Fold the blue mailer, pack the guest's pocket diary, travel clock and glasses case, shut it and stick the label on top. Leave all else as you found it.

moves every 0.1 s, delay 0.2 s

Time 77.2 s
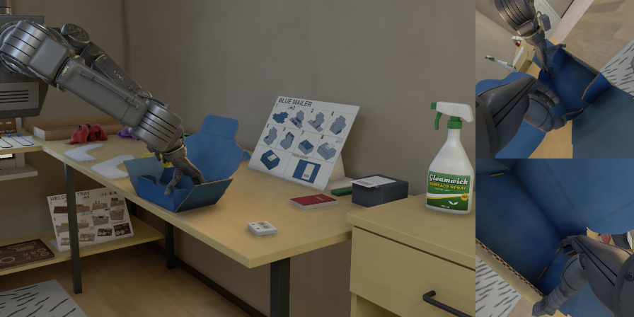C511 R464604628490594468575528559080t512481597i517599598m506604596r488598598l476595580e457542553 L442587678514598511438500578026t513480604i518441605m503441605r490441602l477439591e368497701

hold
L502501499
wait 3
R501506498502501501500 L503512500t500498500i500502500m500503500r500503500l500503500
R501505499505502502500e503496494 L504522501t500495500i500504500m500505500r500505500l500505500
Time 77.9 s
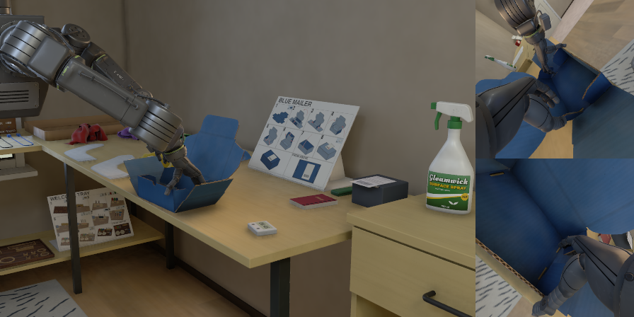C511 R464604628490594468575528559080t512481597i517599598m506604596r488598598l476595580e457542553 L442587678514598511438500578026t513480604i518441605m503441605r490441602l477439591e368497700

R501505499507502504500e505494491 L504528501m500506500r500505500l500505500
R500505499508502504500e505493491 L502525501t500496500i500504500m500506500r500505500l500505500
R500504499507502504500t501502501i500499500m498498501 L501516500t500496500i500504500m500506500r500505500l500504500
R500504499506502503500 Lt500496500i500504500m500506499r500505500l500504500
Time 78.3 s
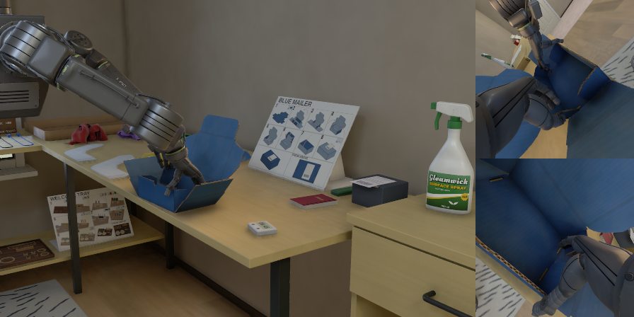C511 R464604628485596475575527560080t512481597i517599598m504603596r489598598l476595580e458541550 L443595679513599511438500578017t513475604i518445605m503447606r490446602l477444591e370504700

R500504499504501502500 Lt500496500i500504500m500506499r500506500l500504500
Lt500496500i500504500m500505500r500506500l500504500
Lt500496500i500504500m500504500r500506500l500504500
Lt500501500i500504500m500504500r500501499l500504500
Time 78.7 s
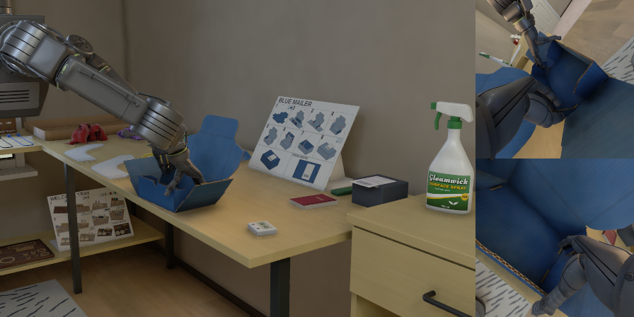C511 R464604628482596480575527560080t513481598i517598598m504602597r489598597l476595580e458540548 L444597679514598511438500578007t513472605i518450605m503454605r489452603l477449591e370506699

Li500505500m500500499r500500499l500504500
Li500505500l500504500
Li500505500m500499500l500503500
Lt501485496i500505498m500504499r500502499l500505500
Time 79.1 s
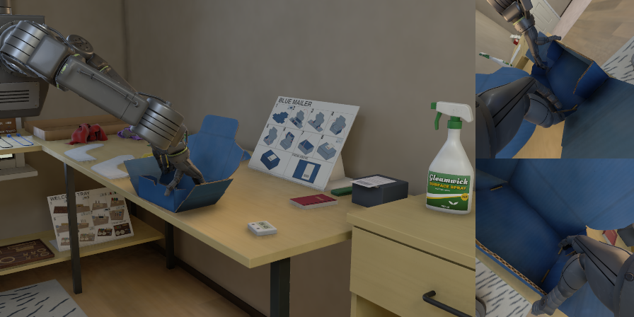C511 R464604628481596480575527560080t513481598i517598598m504602597r489598597l476595580e458540548 L444597679514598511438500578006t512473605i518455605m503455605r489453602l477454592e370505699

Rt500501501 Lt503474489i499510494m501508497r501504499
L499501499t504467483i499513492m501511495r501505498
L498502496m501511494r501506498
L497504494t505471485i499514493m501513494
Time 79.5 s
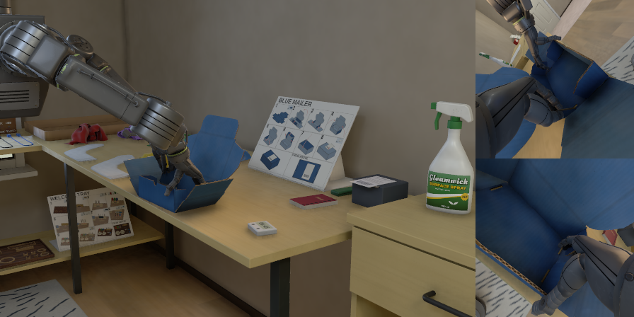C511 R464604628481596480575527560080t513481598i517598598m504602597r489598597l476595580e458540548 L444597678514598511438500579000t512468604i517458604m503455606r490452603l477459592e370506699

Rt500503501i500499501m499497502r501499501l500499501 L497506491t505472485
Rt500504502r501498502l500498501 L496507489500500500500i500514492
L496509487
Ri500498501r500498501l500499501 L496510487
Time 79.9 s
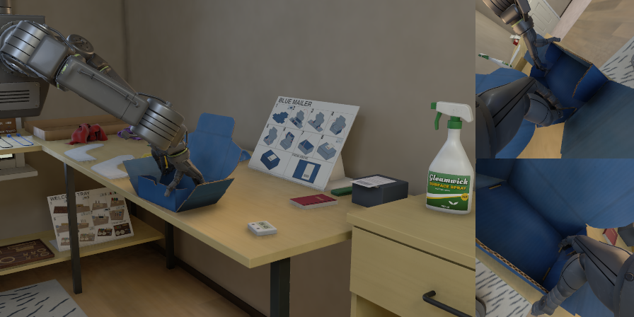C511 R464605628481596480575527560080t512481598i517598598m504601598r489597598l476594581e458541548 L443598676514598511438500579000t513467604i518458604m503457605r490456601l477459592e371505699

R499501500t501504502m499499501l500499501 L495510490
Rt501504502m499499501 L495509493i499517491m501510494l500501500
R500501500496500497500t501504502i500499501r501499501 L496507496
R500502499491499494500i500499501m498499501l500499501e504492516
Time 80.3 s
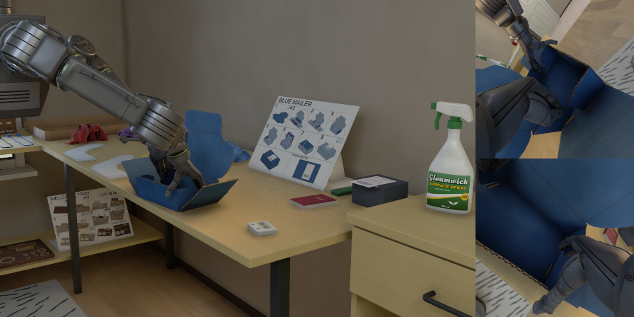C511 R464605628481596480575527561080t512483599i517596599m505599599r489595599l476592583e458541548 L442601672514598511438500579000t514466603i517456604m504458605r490458601l477459592e372506698

R500502498487498492500t501504502m498499501r501498501l500499501e506487523
R500501498487497492500t502504502i500498501m498498501l500498501e507484524
R501501498491498494500t502504502i500498501r501498501l500498501 L498502499
Lt500473485i498516491l500501500
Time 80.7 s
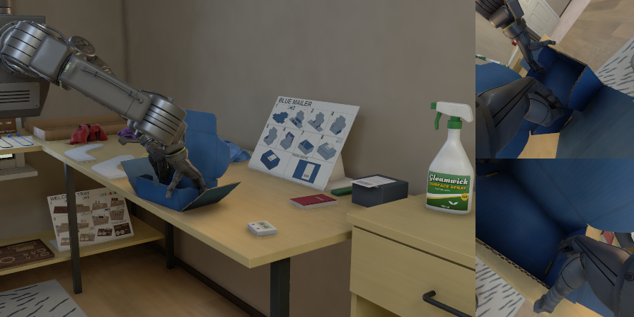C511 R464605627489594468575529559080t510484600i517595600m507599600r488594600l476591584e460537554 L442601672514598511438500579000t515467603i518457604m507458604r490458600l477460592e372506698

hold
Rt502502501i500501500
Rt502501501m495499501
Rt502500500i500502500 Lt500479490i499513494m498507496
R500502500500501498500t502499499i500502499e502495503 Lt500493498i500504499m499503499
